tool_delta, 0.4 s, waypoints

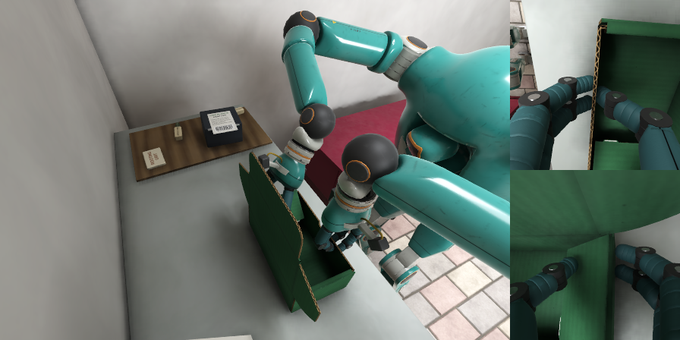R 18 474 347, -47 80 -38, -46 15 87, 37, tips 0 -26 144, 12 28 146, -12 28 146. L 159 467 260, 0 100 0, -92 0 -40, 0, tips 0 6 144, 12 -7 146, -12 -7 145. Base. Camera 530, 0 70 72, 100 0 0

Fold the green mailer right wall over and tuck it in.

R492508513485516499491t500505499i500495499m500494499 L498500506500500500501t500474484i500522488m500523487 B500500500
